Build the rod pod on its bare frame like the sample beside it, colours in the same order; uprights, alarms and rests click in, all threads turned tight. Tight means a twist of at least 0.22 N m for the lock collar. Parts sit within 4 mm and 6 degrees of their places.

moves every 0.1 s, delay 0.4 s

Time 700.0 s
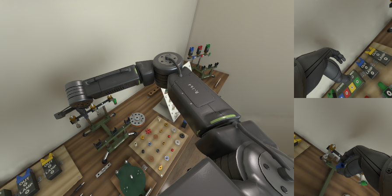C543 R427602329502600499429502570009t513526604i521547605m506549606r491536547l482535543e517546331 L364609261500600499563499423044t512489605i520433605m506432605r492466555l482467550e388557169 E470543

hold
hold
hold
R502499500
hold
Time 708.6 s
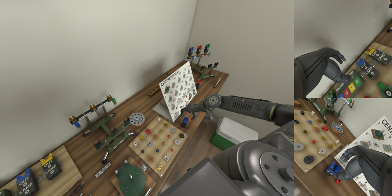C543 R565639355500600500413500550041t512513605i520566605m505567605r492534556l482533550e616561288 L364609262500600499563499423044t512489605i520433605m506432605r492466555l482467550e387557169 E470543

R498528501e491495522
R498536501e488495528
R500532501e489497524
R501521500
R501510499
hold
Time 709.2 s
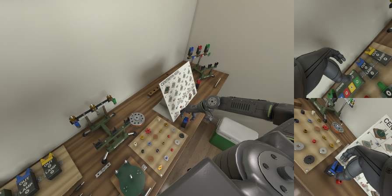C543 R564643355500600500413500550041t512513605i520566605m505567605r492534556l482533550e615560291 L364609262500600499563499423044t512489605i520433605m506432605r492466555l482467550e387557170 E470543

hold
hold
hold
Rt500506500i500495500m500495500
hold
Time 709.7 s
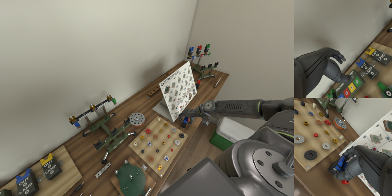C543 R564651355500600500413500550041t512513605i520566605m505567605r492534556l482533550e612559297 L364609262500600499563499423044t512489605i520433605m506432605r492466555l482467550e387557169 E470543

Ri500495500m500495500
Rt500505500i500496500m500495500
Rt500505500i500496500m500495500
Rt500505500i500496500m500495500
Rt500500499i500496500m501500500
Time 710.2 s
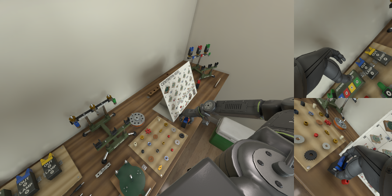C543 R564652355500600500413500550033t512517605i520563605m505563605r492534556l482533550e612559297 L364609262500600499563499423044t512489605i520433605m506432605r492466555l482467550e387557169 E470543

Rt500506499i499498500m500497499r500500499
Rt501513497i499496499m500495498r500500498l501500498
Rt502519495i499494498m499492497r500500497
Ri499493498l501500498
Ri499492498m500491497r500500498l501500498
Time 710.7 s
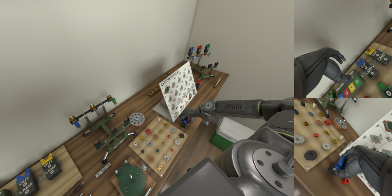C543 R564651355500600500413500550025t512520605i520558605m505558606r492534556l482533550e612559297 L364609262500600499563499423044t512489605i520433605m506432605r492466555l482467550e387557169 E470543

Rr500500498
Rr500500498l500500498
hold
Rr500500498l500500498
R500497499
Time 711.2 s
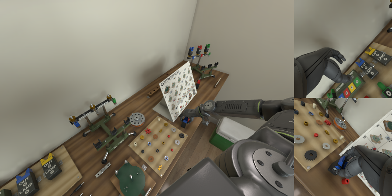C543 R564652355500600500413500550023t513522604i520558605m505558605r492534553l483533548e612559297 L364609262500600499563499423044t512489605i520433605m506432605r492466555l482467550e387557169 E470543

R500486499
R500471499r500501498l500501499
R499451499e512490477
R497434499
R494423498
R490418498500501500500t501517495r500501499l500501499
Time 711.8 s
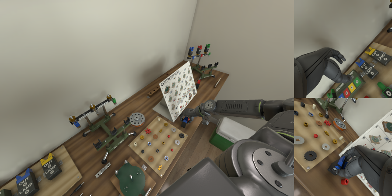C543 R564649355500600500413500550023t513522605i520558605m506558605r492534549l482533545e613559296 L364609262500600499563499423044t512489605i520433605m506432605r492466555l482467550e387557169 E470543

R484417497
R476418496
R465424495500501500500
R453433493500502500500e494500516
R439450492
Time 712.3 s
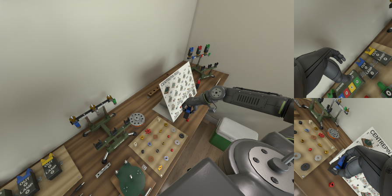C543 R562622355500600500413500550023t513522605i520558605m506558605r492535548l482535543e617556285 L364610262500600499563499423044t512489605i520433605m506432605r492466555l482467550e387557169 E470543

R428466490499503501500
R420482489499503501500
R417492488500503501500
R416497488500503501500
R416499488500503501500
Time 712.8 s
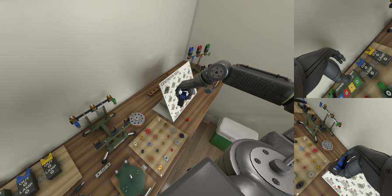C543 R544594353501600500415500552023t513522605i520558605m506558605r492535547l482535543e617553287 L364609262500600499563499423044t512489605i520433605m506432605r492466555l482467550e387557169 E470543

R416499488500503501500e443501561
R415500488500503501500e435499558 Le500497501
R415500488501503501500e428495552 Le500499501
R415500488501503501500e421496546
R416499487501503501500e418495538
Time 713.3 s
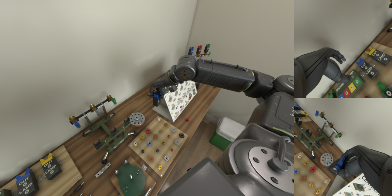C543 R510591349501600500417501556023t513522605i520558605m506558605r492535547l482535543e603554310 L364609262500600499563499423044t512489605i520433605m506432605r492466555l482467550e387557169 E470543

R416499487500503501500e416497530
R416500488500503501500e412495521
R416500488500503501500e412495513 Le499500501
R416500489501503501500e411491504
R417499488501504500500
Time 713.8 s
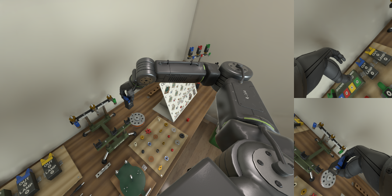C543 R476591344500600500419500559023t513522605i520558605m506558605r492535547l482535543e574553331 L364609262500600499563499423044t512489605i520433605m506432605r492466555l482467550e387557169 E470543

R417500489
R418500489500503501500
R419501489500503501500e418502473
R424503490500503501500e424502467
R440507492501503501500e437502468
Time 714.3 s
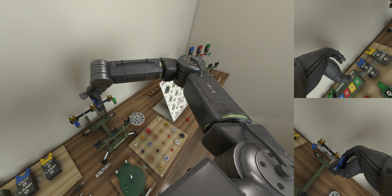C543 R441590339500600500422500563023t513522605i520558605m506558605r492535547l482535543e538549337 L364608261500600499563499423044t512489605i520433605m506432605r492466555l482467550e388557169 E470543

R459511495
R479510498
hold
hold
hold
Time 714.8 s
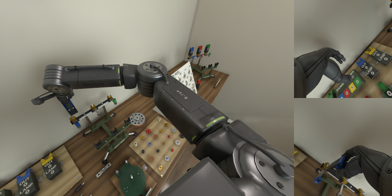C543 R410593335501600499425501566023t513522604i520558605m506558605r492535547l482535543e506550326 L365609261500600499563499423044t512489605i520433605m506432605r492466555l482467550e388557169 E470543

hold
hold
hold
hold
R503499500
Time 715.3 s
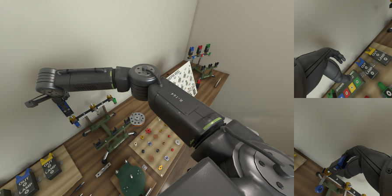C543 R406594335500600500425500566023t513522605i520558605m506558605r492535547l482535543e500551322 L364608262500600499563499423044t512489605i520433605m506432605r492466555l482467550e388557169 E470543

hold
R503499500
hold
hold
R502500499
R502502498
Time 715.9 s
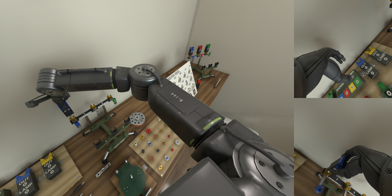C543 R406594335500600500425500566023t513522605i520558605m506558605r492535547l482535543e501551323 L364609261500600499563499423044t512489605i520433605m506432605r492466555l482467550e388557169 E470543

R502503498500499500500
R502504498
R502505498
R502506498500499500500
R502506499
R502506499
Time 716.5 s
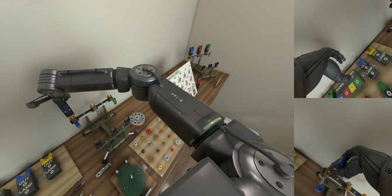C543 R406595335500600500425500566023t513522605i520558605m506558605r492535547l482535543e501552323 L364609262500600499563499423044t512489605i520433605m506432605r492466555l482467550e388557169 E470543

R502506500
R502506500
R502505500
hold
hold
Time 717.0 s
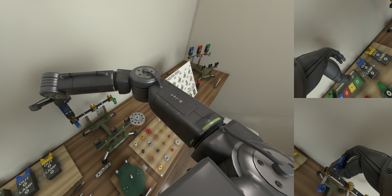C543 R407598334500600500424500565023t513522605i520558605m506558605r492535547l482535543e501553323 L364609262500600499563499423044t512489605i520433605m506432605r492466555l482467550e388557169 E470543

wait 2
Rt500508498i500496499m499495499
R502499499500499500500t500499500i500499500m500499500
Ri500501500m500501500
R502498499500500500500t500499500i500502500m500502500
R502491499t500499500i500503500m500503500
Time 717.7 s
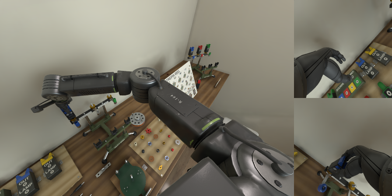C543 R407600335500600500424500565023t513522605i520558605m506558605r492535547l482535543e501554323 L364609262500600499563499423044t512489605i520433605m506432605r492466555l482467550e388557169 E470543

R501482499t500498500i500503500m500503500
R501471499t500493500i500506500m500506500r500499503l500500501
R502466500i500504500l500498505
R502472500i500503500r500498504l500499503
Rr500499505
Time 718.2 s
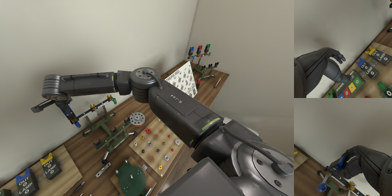C543 R407599335500600500424500565028t513520605i520560605m505560606r492535547l482535543e501554323 L364609261500600499563499423044t512489605i520433605m506432605r492466555l482467550e388557169 E470543

Rl501499502
Rr500500502l500500501
Rr500500501l500500501
Rr500500501l500500501
R511499501500499501500t500505500i500495500m500494500r500501501l501499503
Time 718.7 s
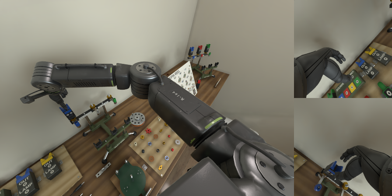C543 R407589335500600500424500565040t512513605i520566605m505566606r492533552l482534546e501549323 L364609262500600499563499423044t512489605i520433605m506432605r492466555l482467550e388557169 E470543

R527499504500497501500e525497516
R549499508500494500500t500502500i500499500m500499500l500500501
R568499512500491500500t500508499i500497500m500497499r500500499
R581500514500490500500t500501500i500499500m500499500r499500500
R587500515499489500500m500499500
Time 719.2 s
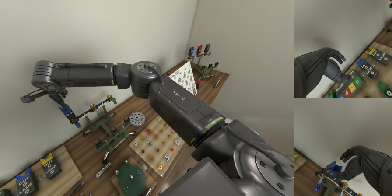C543 R408589335500600500424500565035t513515605i520563605m505563606r492534555l482533549e502549323 L365609262501600499563499423044t512489605i520433605m506432605r492466555l482467550e388557169 E470543

R588500514499488499500r500500501e587503516
R588500514499488499500e589503508
R588500514500488499500e589502499 Le499497502
R589500514500488499500
R589501514499488499500
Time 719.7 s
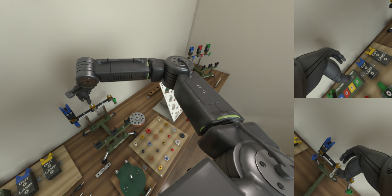C543 R435589340499600501416498555029t513519605i520561605m505561605r491534555l482533550e528550335 L364608261500600499563499422044t512489605i520433605m506432605r492466555l482467550e388557169 E470543

R589499515499488499500
R588499515499488499500
R588500515500488499500
R588500515500488499500
R588500515500488499500
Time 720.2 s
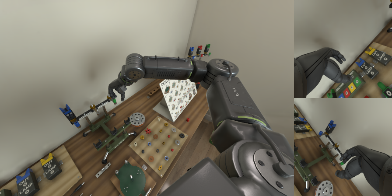C543 R471589346499600501408499540030t512518605i520561605m505561606r492534556l482533550e564552335 L364609261501600499563499422044t512489605i520433605m506432605r492466555l482467550e387557169 E470543

R588500515499488499500
R588500514499488500500
R588500515500489500500
R588499515500489500500
R587501515500488500500
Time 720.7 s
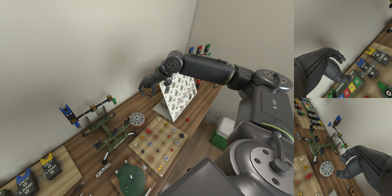C543 R506590353500600501403499524030t512518605i520561605m505561606r492534556l482533550e594554320 L364609262500600499563499422044t512489605i520433605m506432605r492466555l482467550e387557169 E470543

R587505514500488499500
R582517513500489499500
R574534512500490499500
R562552510500491500500
R549567508500493500500
